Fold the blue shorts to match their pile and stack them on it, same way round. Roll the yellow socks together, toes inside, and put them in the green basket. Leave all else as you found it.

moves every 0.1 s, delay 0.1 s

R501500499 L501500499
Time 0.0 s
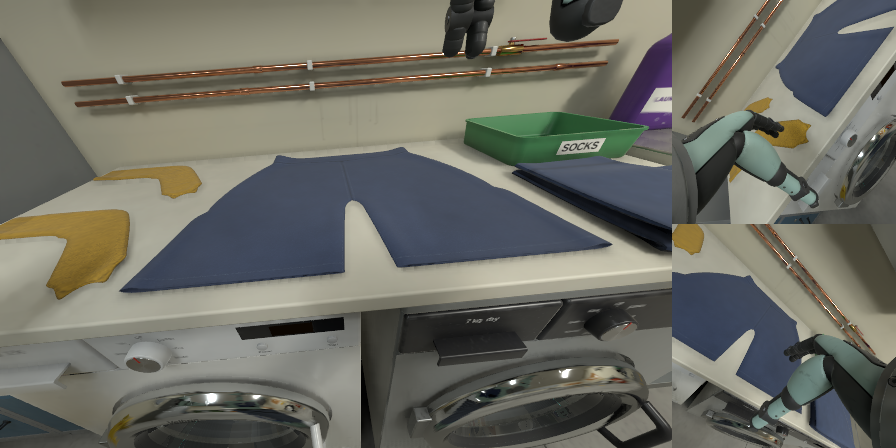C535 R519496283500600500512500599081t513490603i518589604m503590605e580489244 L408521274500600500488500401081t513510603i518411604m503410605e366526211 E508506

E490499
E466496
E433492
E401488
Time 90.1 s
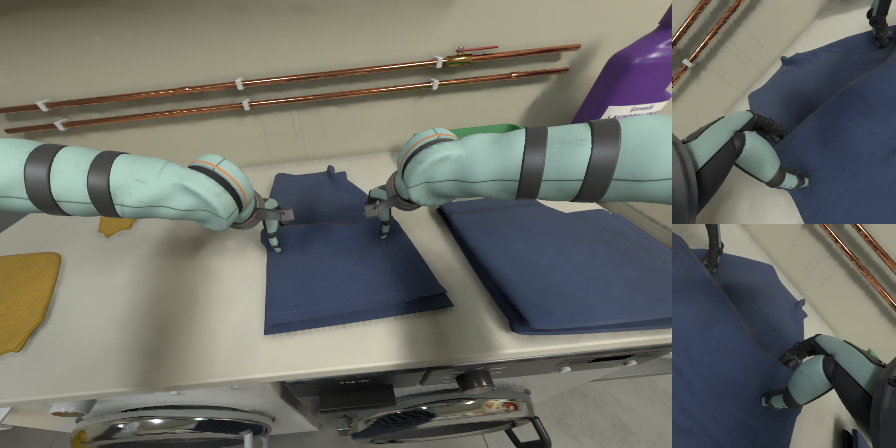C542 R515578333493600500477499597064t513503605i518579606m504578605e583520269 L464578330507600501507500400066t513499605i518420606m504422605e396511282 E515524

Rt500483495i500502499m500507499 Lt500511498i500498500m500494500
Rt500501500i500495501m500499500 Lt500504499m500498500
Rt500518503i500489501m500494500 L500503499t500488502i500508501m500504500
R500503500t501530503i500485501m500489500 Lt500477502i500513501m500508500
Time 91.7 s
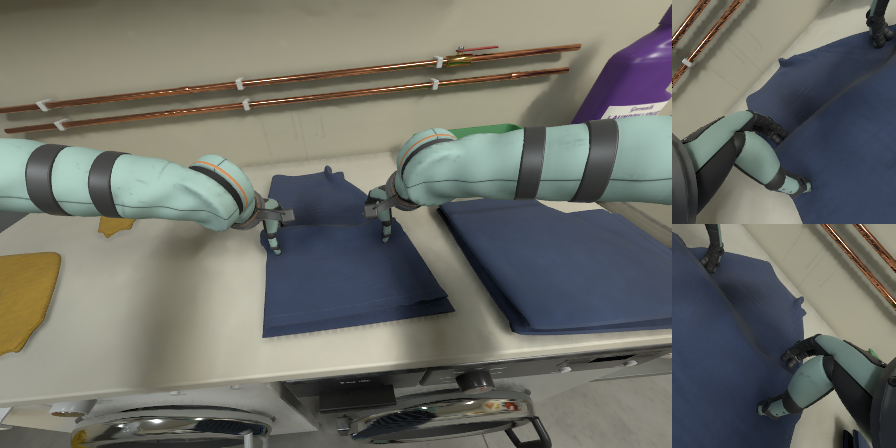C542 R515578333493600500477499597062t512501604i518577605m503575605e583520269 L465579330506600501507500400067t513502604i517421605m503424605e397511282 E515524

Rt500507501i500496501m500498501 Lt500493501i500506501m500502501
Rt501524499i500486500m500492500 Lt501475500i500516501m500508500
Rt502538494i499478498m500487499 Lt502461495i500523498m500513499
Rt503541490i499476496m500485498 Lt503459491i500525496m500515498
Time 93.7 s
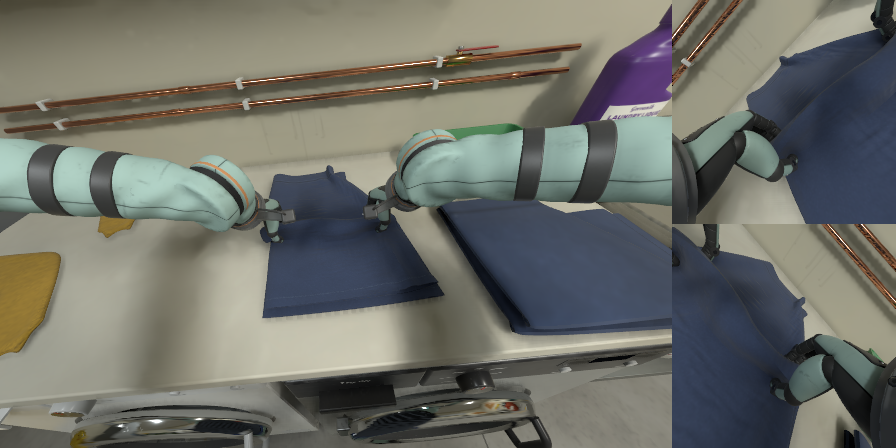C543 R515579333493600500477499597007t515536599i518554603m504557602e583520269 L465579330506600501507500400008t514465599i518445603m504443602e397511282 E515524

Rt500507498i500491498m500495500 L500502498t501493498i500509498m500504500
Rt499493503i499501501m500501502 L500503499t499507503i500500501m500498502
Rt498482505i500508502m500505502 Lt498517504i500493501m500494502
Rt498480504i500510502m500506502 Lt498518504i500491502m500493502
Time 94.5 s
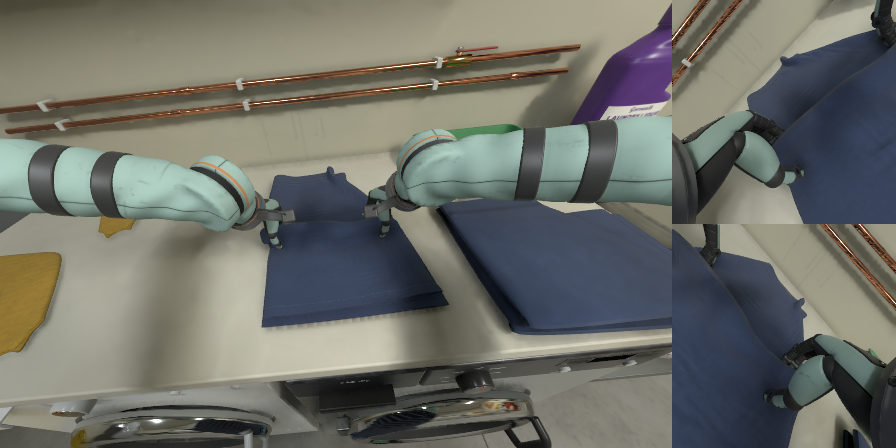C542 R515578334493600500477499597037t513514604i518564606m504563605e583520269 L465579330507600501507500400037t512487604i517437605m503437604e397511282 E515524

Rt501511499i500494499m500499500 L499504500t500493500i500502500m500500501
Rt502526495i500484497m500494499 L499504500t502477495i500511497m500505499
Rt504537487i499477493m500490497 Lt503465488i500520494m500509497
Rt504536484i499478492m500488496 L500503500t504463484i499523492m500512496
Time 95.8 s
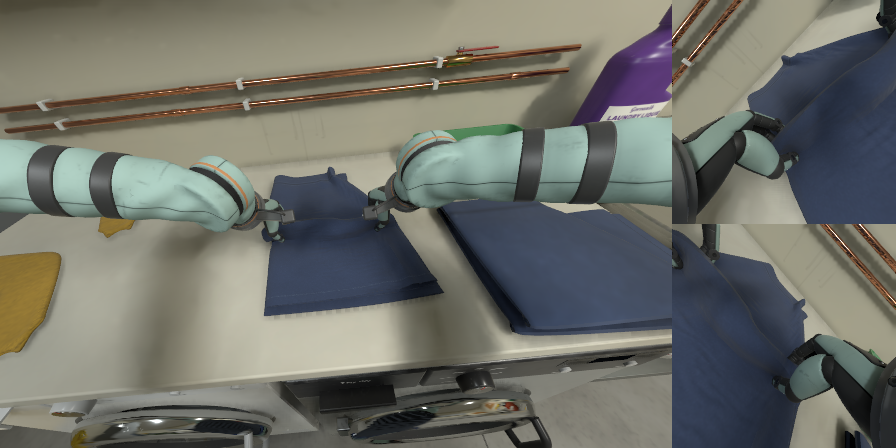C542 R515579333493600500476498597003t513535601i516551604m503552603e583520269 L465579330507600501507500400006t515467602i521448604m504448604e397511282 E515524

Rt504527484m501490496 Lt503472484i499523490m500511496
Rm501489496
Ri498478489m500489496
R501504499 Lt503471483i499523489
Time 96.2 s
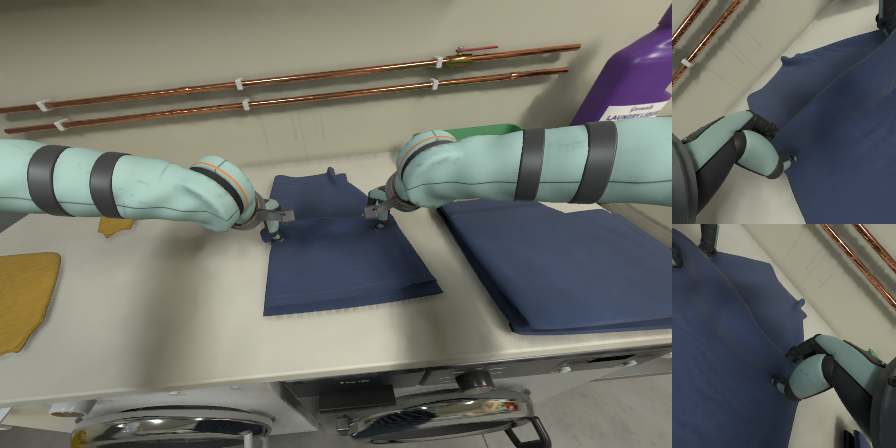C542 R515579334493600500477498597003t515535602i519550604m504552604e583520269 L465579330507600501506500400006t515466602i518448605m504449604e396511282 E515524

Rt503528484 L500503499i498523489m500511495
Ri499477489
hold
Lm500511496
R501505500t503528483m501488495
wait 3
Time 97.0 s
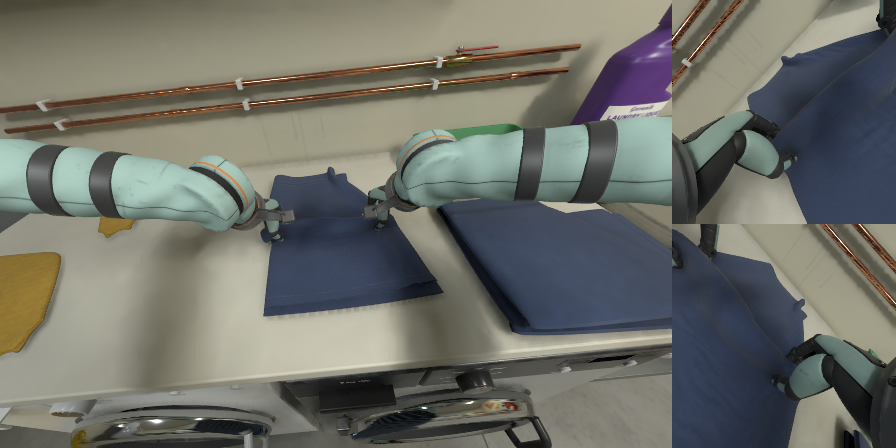C542 R515578333493600500476498597003t515535602i518550605m504551604e583520269 L465579330507600501506500400006t515467602i518448605m503449604e397511282 E515524

R501503499 L500501499
R501497499e501501499 L500495499e497500500
R501488498500500500500i499476488e501497497 L499486498t503470483i499524489m501511495e496495499
R500479497e499490495 L499478497501500500500e497486497
R500474497501500499500t503529483e497487494 L500474497m501511495e498483497
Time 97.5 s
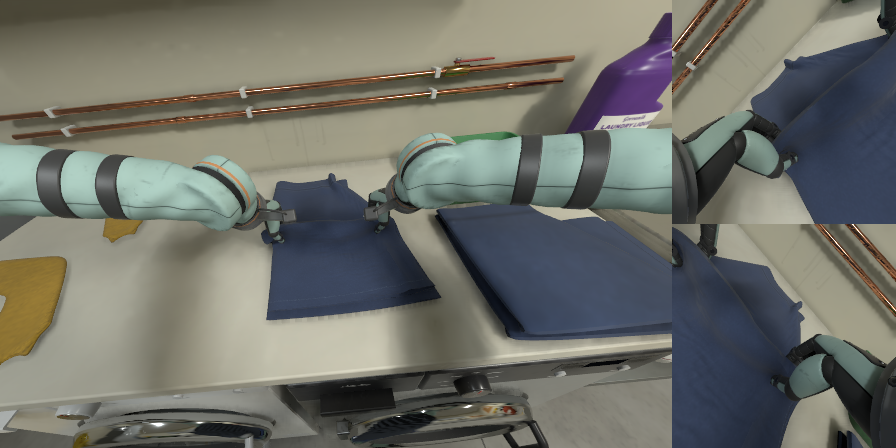C540 R516580337493600500477498597003t514535602i517550605m505551604e585526272 L466580334507600501506501400005t514466603i517448605m503449604e396517286 E515524

R501473498e497487494 L500474498m501512495e499483497
R501478500e497487494 L500478500t503469482i500525488e500483497
R501482500e496488495 L500482500e501484497
R500485500t503529482i499475488m499488495e496489495 L500485499e501485498
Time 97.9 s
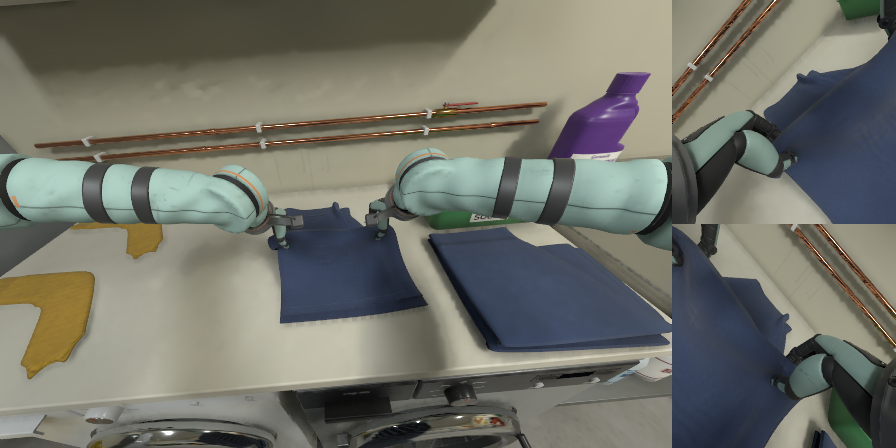C538 R518581343494600500477498597003t514535602i517551605m505551604e585531275 L468581340506600501506501400005t514466603i517448605m504449605e398520290 E515524

R500483499e496488495 L500482499e501484498
R501481499e496487494 L500481499e501484497
R501483499t503530481e496488495 L500483499m500513494e501485498
R500484499i498475487m501488494e496489495 L500483500e501485498
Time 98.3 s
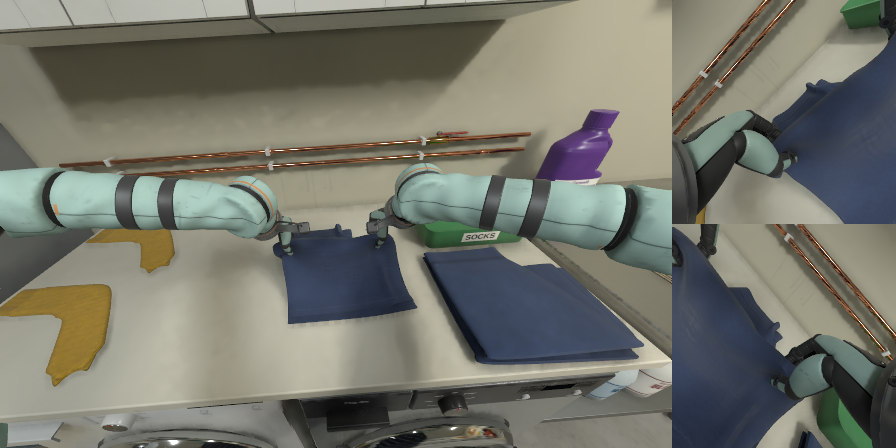C534 R520585351494600500477498597003t515535603i518550605m503550605e585538279 L470585348506600501505501400005t514466603i517448605m503449605e400526297 E515524

R501483500e496489495 L500482499e500486498
R500482499500500501500e495489495 L500482499e500487498
R500484499e495490496 L500484499e501488499
R501489500e495494496 L500488500499500500500i499526488e501490500
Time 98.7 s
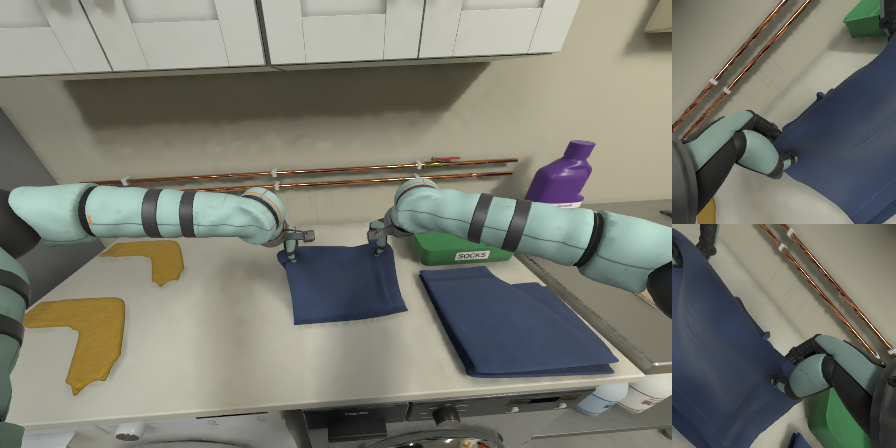C532 R522588356493600500477498597003t515535603i518550605m503550605e585543282 L471588353506600501505501400005t514467603i517448605m503450605e402530301 E515524

R501496500499500500500e496501498 L501494500e501498501
R501500500e498505500 L501499500t504468481e500503501
hold
L500499499m501513494
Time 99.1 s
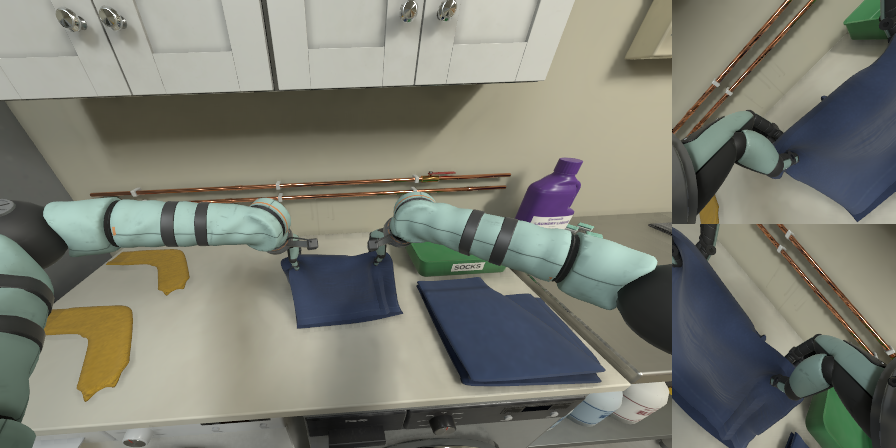C531 R523592358493600499477499597003t515535603i518550605m503550605e584548284 L472592356506600500505499400005t515467603i518449606m503450605e403534304 E515524

Lt503467480
hold
Li498526487
hold
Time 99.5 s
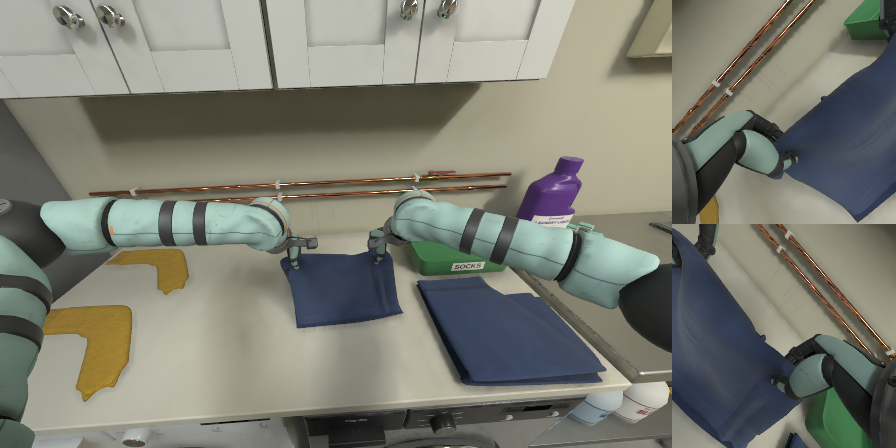C531 R523592358493600499477499597003t515535603i518550605m503550605e584548284 L472591355506600500505500400005t515467603i518449606m502450605e402534303 E515524

hold
Lt503466480
hold
R500498498 L500498499
R501494498501501500500 L500494499501500500500
R501490499502501500500 L500490499502500500500
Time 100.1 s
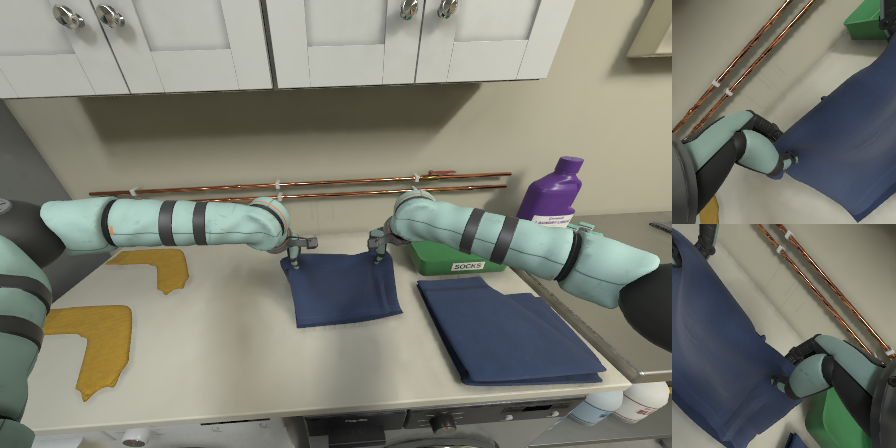C531 R523591358493600500478499598003t515535603i518550605m503550605e585547283 L472590355506600500505500400005t515467604i518449606m502450605e402534303 E515524

R501487499502501500500 L501486500503501500500
R501484498503501500500 L501482500503501500500
R502480498504501500500 L502479501504501500500
R503478499504502500500 L503476502505502500500
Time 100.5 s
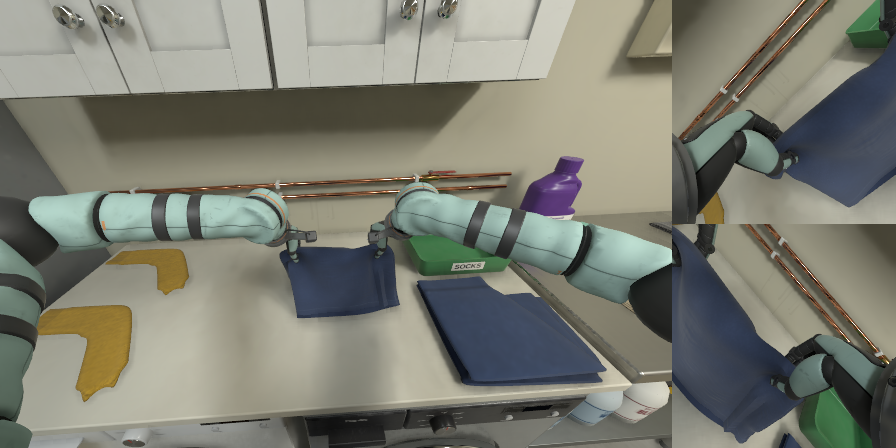C531 R523585358493600504479495598003t515535603i518550605m503550605e586543283 L473584356506600504504504400005t515467604i518449606m502450605e402531302 E515524

R503478499504502500500 L504476502505502500500
R504479499504502500500 L505478502505502500500
R505479499504502500500 L506479503505502500500
R505481499504502500500 L506481504504502500500
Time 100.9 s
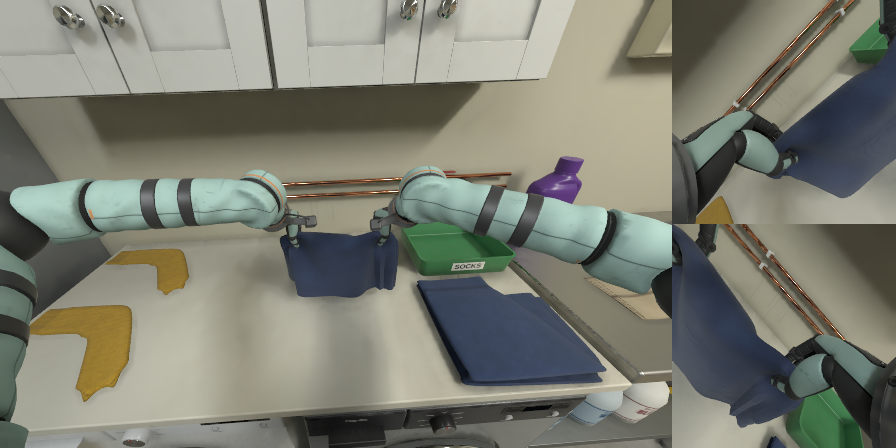C531 R525575359493599510482489598002t515535603i518550605m503550605e587539281 L475574358507599511501511401005t515467603i518449606m502450605e402529301 E515524

R505483499505501500500 L506483504504502500500m502513493
R506484499505502500500 L507485504504503499500
R507485499503504500500 L509486505504504499500
R509486499502505500500 L510486505503505500500
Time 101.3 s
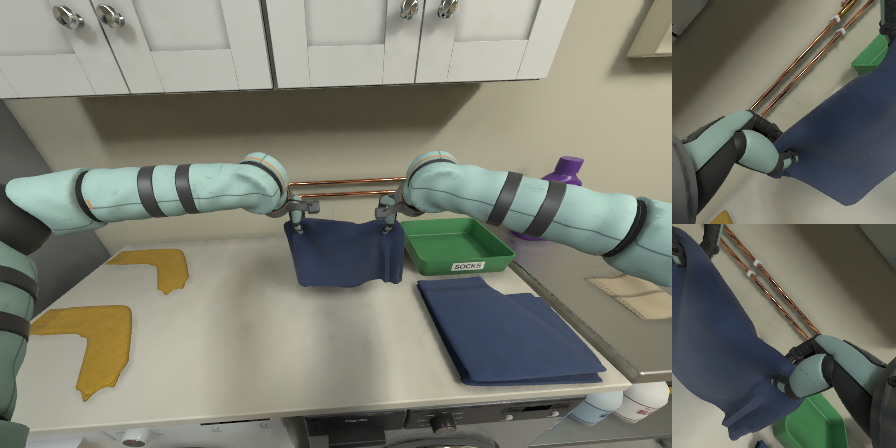C531 R527568359493598517485482597002t515535603i518550605m503550605e589536280 L478567361508598516496517401005t516467603i518449606m504450605e404527302 E515524

R511486499503505499500 L512487506502505500500
R513487499503505499500 L515487507502505500500
R515488500502505500500 L516487507503505499500
R517488500502505500500 L518489508503505499500
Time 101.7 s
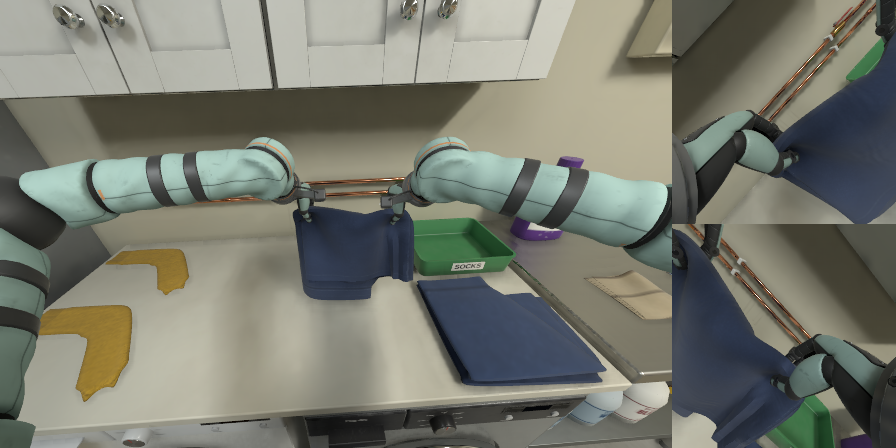C531 R533562360496598521494479598002t515535603i518550605m503550605e591533277 L484561365510598519488520403005t516467603i518448606m505450605e408527304 E515524

R519489500502506499500 L519490509503505500500t502467480
R521490500503506499500 L520490509503505500500
R521490500503505500500 L521491509503505499500
R521492500502505500500 L521493509502504499500
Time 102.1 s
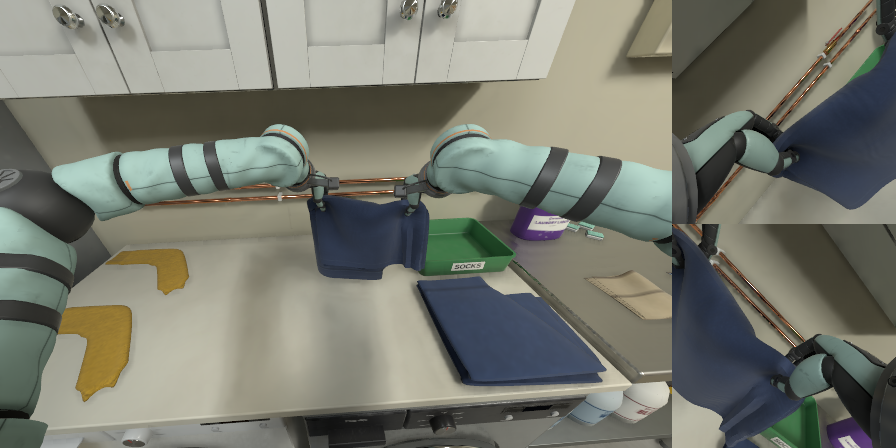C531 R541558360498597525501475597002t514535602i518550605m503550605e595531274 L492557369511597522482523405005t516466603i518448606m505450605e415527308 E515524

R518494500502504500500 L519496508502504499500i498527486
R516495499502503500500 L516497506502503499500
R512496499501503499500 L511497505502502500500
R508497499 L508497503502502500500
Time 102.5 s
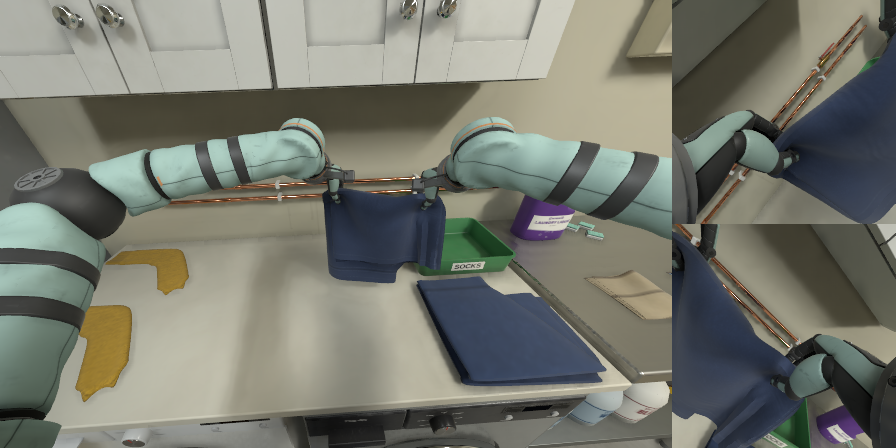C531 R549555361499596527507473596002t514535602i518550605m503550605e598530272 L500556373513596523477525406005t517466603i518448606m505450605e421528311 E515524

hold
hold
hold
hold
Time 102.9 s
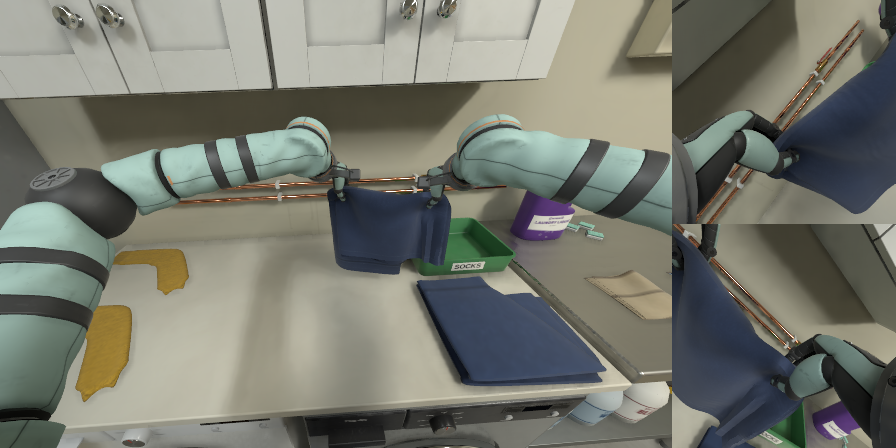C531 R550555361500596527507473596003t514535602i518550605m503550605e599530272 L502555374513596524475526407005t517466603i518448606m505450605e422528311 E515524

hold
hold
hold
hold
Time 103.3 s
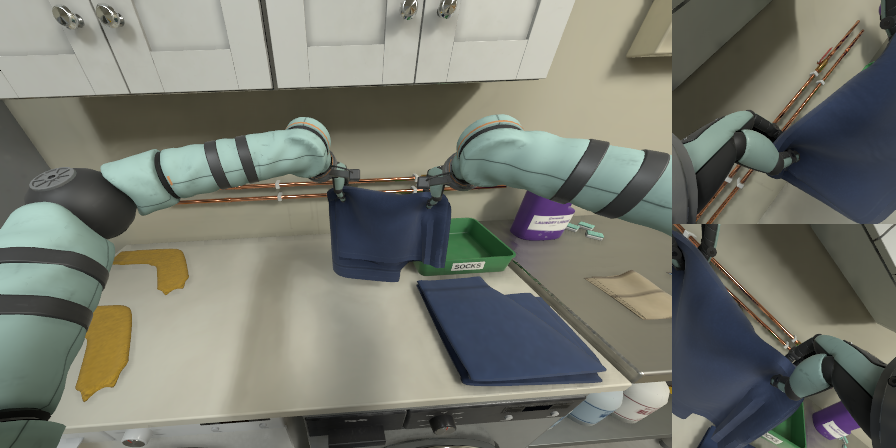C531 R550555361500596527507473596003t514535602i518550605m503550605e599530272 L502555374513596524475526407005t517466603i518448606m505450605e422528311 E515524

hold
R500499498
hold
hold
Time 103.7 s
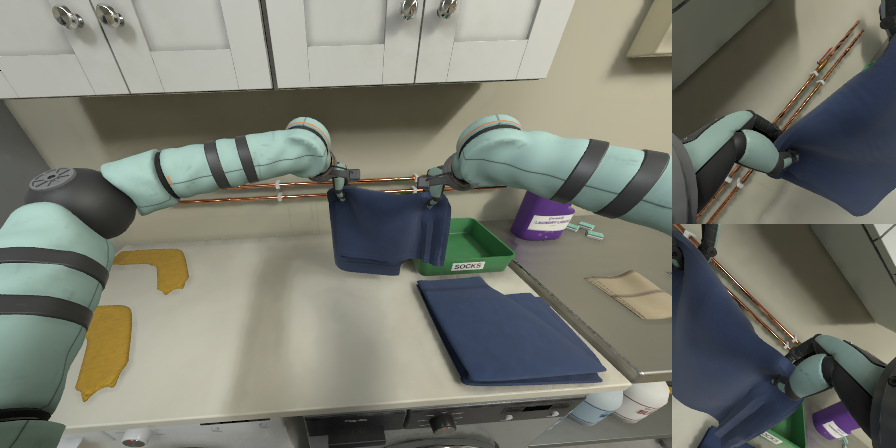C531 R550555361500596527507473596003t514535602i518550605m503550605e599530272 L502555374513596524475526407005t517466603i518448606m505450605e422528311 E515524

hold
hold
hold
hold
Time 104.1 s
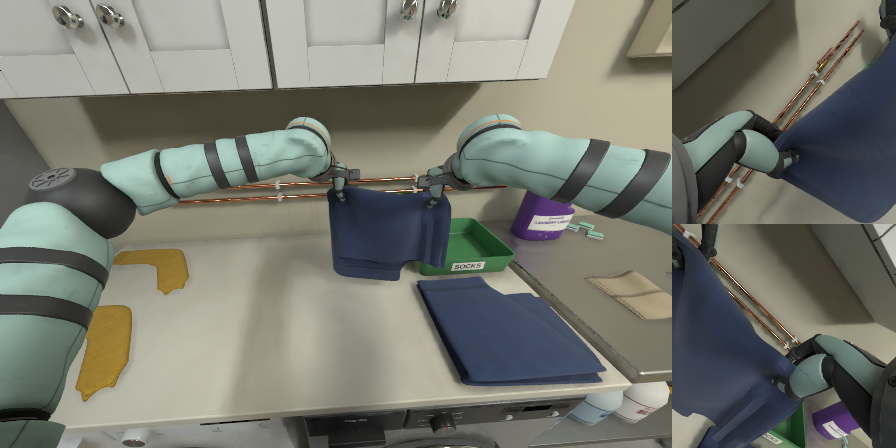C531 R550555361500596527507473596003t514535602i518550605m503550605e599530272 L502555374513596524475526407005t517466603i518448606m505450605e422528311 E515524

hold
hold
B500499500
B499494503
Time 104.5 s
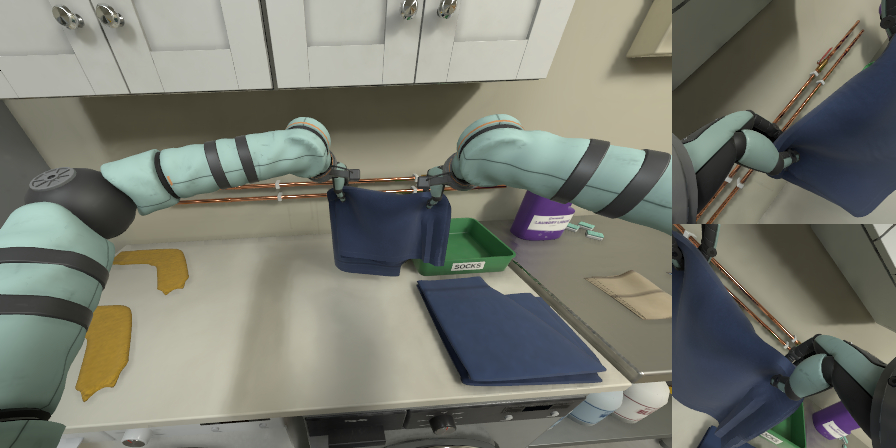C531 R550555361500596527507473596003t514535602i518550605m503550605e599530272 L502555374513596524475526407005t517466603i518448606m505450605e422528311 E515524

B499485507
B498475511
R505500497501501501500 B497466515
B496458518
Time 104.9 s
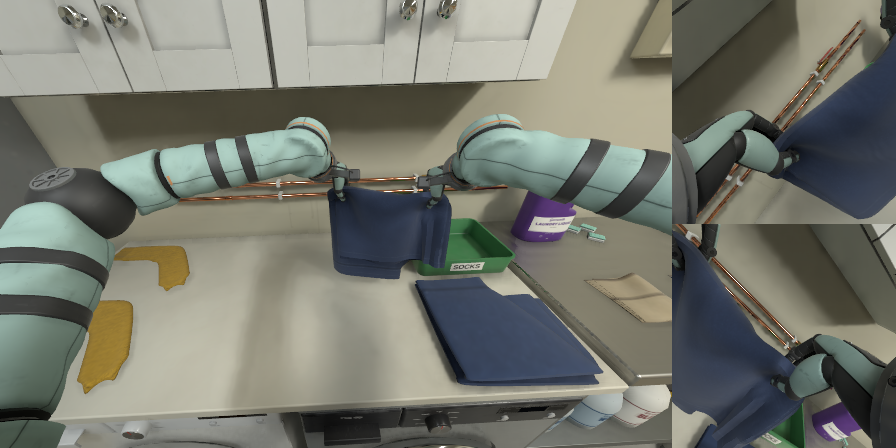C531 R550555361501596527508473596003t514535602i518550605m503550605e602530271 L502555374514596524475526407005t517466603i518448606m505450605e425528309 E515524

B496451521
B496445524
B496441527
B495437528
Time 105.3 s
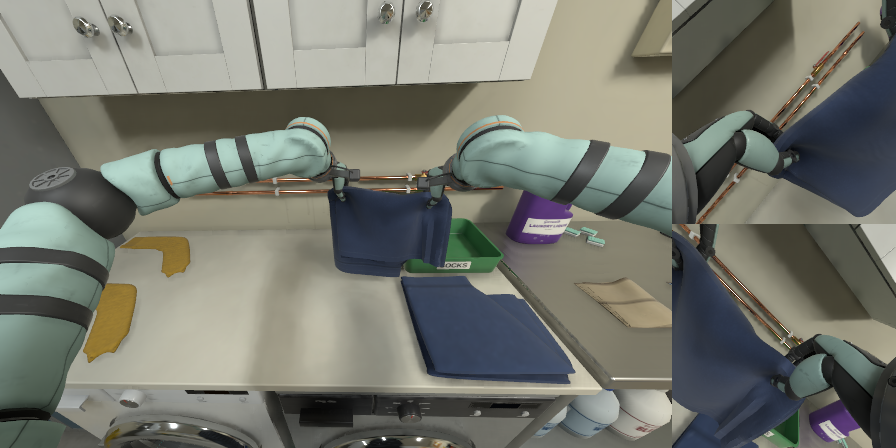C531 R550555361500596527508473596002t514535602i518550605m503550605e599530272 L502555374514596524475526407005t517466603i518448606m505450605e422528311 E515524

B495435529
Ri498474487 B495433529
B495434529
B495436528
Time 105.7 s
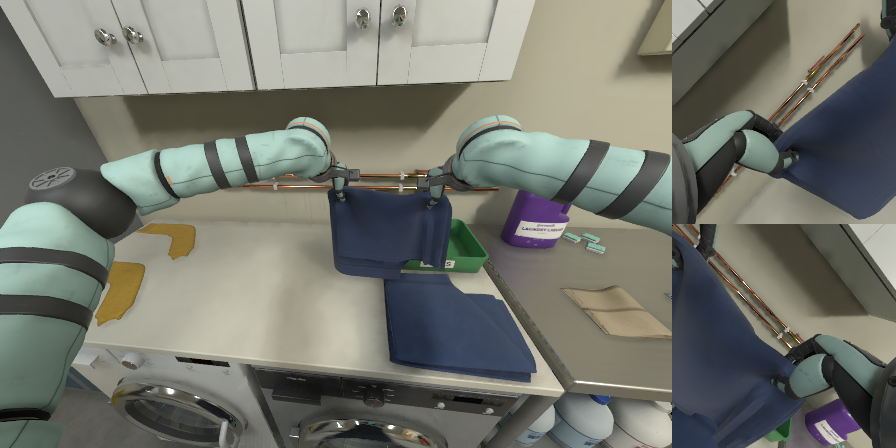C531 R550555361500596527508473596002t514535602i518550605m502550605e601530272 L502555374514596524475527407005t516466603i518448606m505450605e424528309 E515524

Rt504531481 B496439527
B496444525
B496450522
B496457519
